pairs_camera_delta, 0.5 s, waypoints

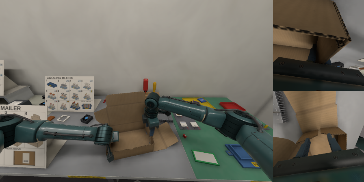R 76 223 530, 1 86 51, 21 50 -84, 53. L -160 284 536, -15 53 84, -98 4 -20, 14. Base. Camera 544, 0 -86 -50

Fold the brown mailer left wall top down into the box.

R: position x=+2 y=+12 z=+5 rotation rx=-0.5 ry=+0.2 rz=-0.2 grip=+1 | L: position x=-5 y=+14 z=+9 rotation rx=-0.5 ry=-0.7 rz=+0.5 grip=-1 | base forward=+0 left=+0 turn_left=+0.0
